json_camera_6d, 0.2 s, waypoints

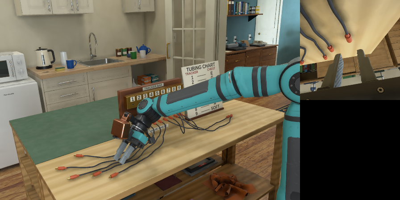R -115 224 994, -51 81 -28, 69 19 -70, 27. Base. Camera 568, -4 -95 -30
{"arm": {"position": [-0.115, 0.224, 0.994], "rotation": [0.513, 0.549, 0.659, 0.689, 0.194, -0.698], "gripper": 0.027}, "base": [0.000, 0.000, 0.000]}

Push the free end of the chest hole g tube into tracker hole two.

{"arm": {"position": [-0.118, 0.231, 0.994], "rotation": [0.514, 0.549, 0.659, 0.689, 0.194, -0.698], "gripper": 0.027}, "base": [0.000, 0.000, 0.000]}
